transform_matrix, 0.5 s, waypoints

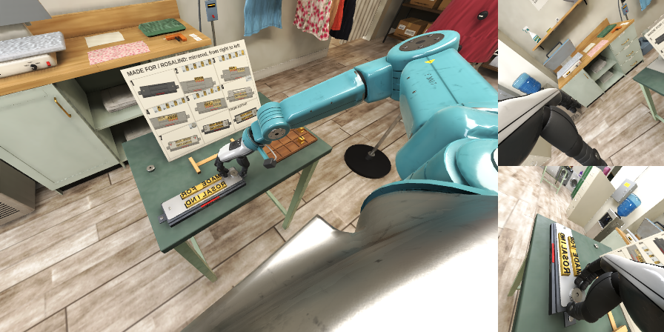R 425 -222 41, -1 -1 -100, 70 72 -1, 34, tips 15 22 124, 24 71 126, 6 72 125. L 503 353 420, 0 0 -100, -100 0 0, 96, tips 15 12 123, 21 -106 124, 4 -106 125. Base. Head -38 52. Camera 119 -46 520, 49 -38 -79, -61 -79 0
right matrix: -0.716 0.698 -0.005 0.425 0.698 0.716 -0.005 -0.222 0.000 -0.007 -1.000 0.041; gripper: 0.034; thumb: 0.015 0.022 0.124; index: 0.024 0.071 0.126; middle: 0.006 0.072 0.125
left matrix: 0.000 -1.000 0.000 0.503 -1.000 0.000 0.000 0.353 0.000 0.000 -1.000 0.420; gripper: 0.096; thumb: 0.015 0.012 0.123; index: 0.021 -0.106 0.124; middle: 0.004 -0.106 0.125
base: 0.000 0.000 0.000
head: -0.660 0.906

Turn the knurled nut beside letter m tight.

right matrix: -0.982 0.190 0.004 0.426 0.190 0.982 -0.009 -0.223 -0.006 -0.008 -1.000 0.040; gripper: 0.035; thumb: 0.014 0.022 0.124; index: 0.024 0.071 0.125; middle: 0.006 0.071 0.125
left matrix: 0.000 -1.000 0.000 0.504 -1.000 0.000 0.000 0.353 0.000 0.000 -1.000 0.420
head: -0.658 0.905
